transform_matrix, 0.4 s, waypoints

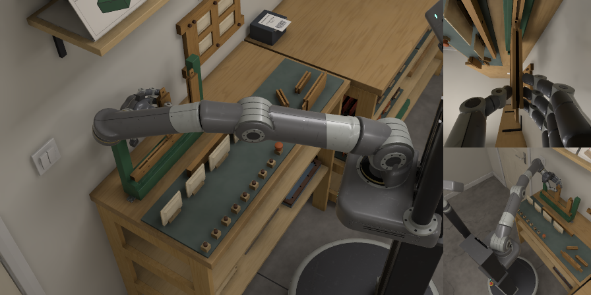R 757 -26 256, -13 -88 -46, 98 -18 5, 14, tips 0 -20 176, 30 17 178, 0 17 178, -30 17 179. Base. Camera 113 1133 1505, 24 -62 -75, -95 -31 -5
matrix: 0.123 0.983 -0.133 0.757 0.450 -0.175 -0.876 -0.026 -0.884 0.048 -0.464 0.256; gripper: 0.014; thumb: 0.000 -0.020 0.176; index: 0.030 0.017 0.178; middle: 0.000 0.017 0.178; ring: -0.030 0.017 0.179
base: 0.000 0.000 0.000

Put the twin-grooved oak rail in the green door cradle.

matrix: 0.122 0.984 -0.126 0.757 0.455 -0.169 -0.875 -0.026 -0.882 0.050 -0.468 0.248; gripper: 0.000; thumb: 0.000 0.002 0.166; index: 0.030 0.006 0.173; middle: 0.000 0.005 0.174; ring: -0.030 0.002 0.173
base: 0.000 0.000 -0.001
